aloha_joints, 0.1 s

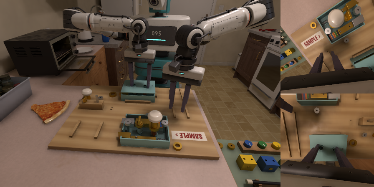R joints 107 23 -93 114 106 -87 91, 350 -43 983, 0 0 -100, -1 -100 0, 69. L joints 118 27 -116 91 115 -78 40, 488 136 979, -1 0 -100, -25 -97 0, 35. Torso joints 343. Base. Camera 968 95 1331, -83 -18 -53, -22 98 0
[2.056, 0.476, -2.032, 1.580, 2.013, -1.366, 0.706, 0.27, 1.869, 0.396, -1.625, 1.985, 1.844, -1.519, 1.581, 0.54, 0.343, 0.000, 0.000, 0.000]

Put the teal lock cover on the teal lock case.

[2.056, 0.476, -2.032, 1.581, 2.012, -1.366, 0.707, 0.27, 1.860, 0.396, -1.631, 1.989, 1.832, -1.512, 1.584, 0.46, 0.343, 0.000, 0.000, 0.000]
